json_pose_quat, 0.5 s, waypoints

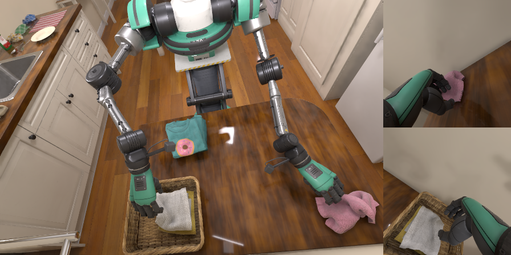R 702 -203 964, 5 0 -100, 100 -1 5, 40, tips 15 19 124, 21 75 126, 4 74 125, -13 75 122, -28 77 110. L 721 329 817, 36 37 -86, -81 -34 -48, 24, tips 15 -28 124, 21 -66 125, 4 -67 126, -13 -66 122, -27 -69 110. Base. Camera 853 16 1556, -56 -13 -82, 7 98 -20
{"right": {"position": [0.702, -0.203, 0.964], "rotation": [0.019, 0.711, 0.702, 0.019], "gripper": 0.040, "thumb": [0.015, 0.019, 0.124], "index": [0.021, 0.075, 0.126], "middle": [0.004, 0.074, 0.125], "ring": [-0.013, 0.075, 0.122], "little": [-0.028, 0.077, 0.110]}, "left": {"position": [0.721, 0.329, 0.817], "rotation": [0.261, -0.816, 0.513, -0.057], "gripper": 0.024, "thumb": [0.015, -0.028, 0.124], "index": [0.021, -0.066, 0.125], "middle": [0.004, -0.067, 0.126], "ring": [-0.013, -0.066, 0.122], "little": [-0.027, -0.069, 0.110]}, "base": [0.000, 0.000, 0.000]}

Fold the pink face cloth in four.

{"right": {"thumb": [0.015, 0.019, 0.125], "index": [0.021, 0.074, 0.126]}, "left": {"position": [0.736, 0.324, 0.812], "rotation": [0.268, -0.812, 0.512, -0.084], "gripper": 0.022, "index": [0.021, -0.066, 0.126], "middle": [0.004, -0.066, 0.125]}, "base": [-0.001, 0.000, 0.000]}
